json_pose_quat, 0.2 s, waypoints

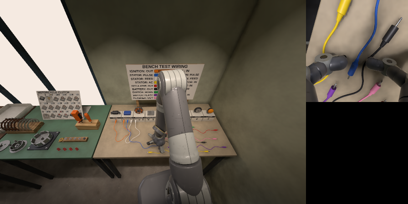R 423 -2 6, 3 1 -100, 98 20 3, 30, tips 0 -28 158, 30 125 156, 0 25 160, -30 123 158. Base. Camera 21 137 908, 71 -17 -68, -23 -97 0
{"arm": {"position": [0.423, -0.002, 0.006], "rotation": [0.008, 0.632, 0.775, 0.012], "gripper": 0.030, "thumb": [0.000, -0.028, 0.158], "index": [0.030, 0.125, 0.156], "middle": [0.000, 0.025, 0.160], "ring": [-0.030, 0.123, 0.158]}, "base": [0.000, 0.000, 0.000]}

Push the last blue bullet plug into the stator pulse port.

{"arm": {"position": [0.423, -0.002, 0.004], "rotation": [0.009, 0.631, 0.776, 0.013], "gripper": 0.023, "thumb": [0.000, -0.025, 0.158], "middle": [0.000, 0.020, 0.160], "ring": [-0.030, 0.125, 0.157]}}
